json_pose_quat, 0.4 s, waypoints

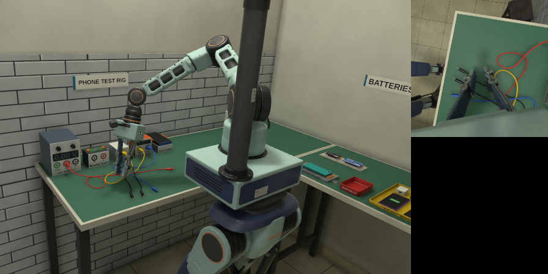R 441 197 81, -14 30 -94, 90 44 1, 21. Base. Camera -620 714 657, 71 -61 -34, -63 -77 8
{"arm": {"position": [0.441, 0.197, 0.081], "rotation": [0.141, -0.519, -0.838, -0.093], "gripper": 0.021}, "base": [0.000, 0.000, 0.000]}

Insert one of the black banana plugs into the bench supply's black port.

{"arm": {"position": [0.408, 0.172, 0.085], "rotation": [0.158, -0.321, -0.932, -0.056]}}
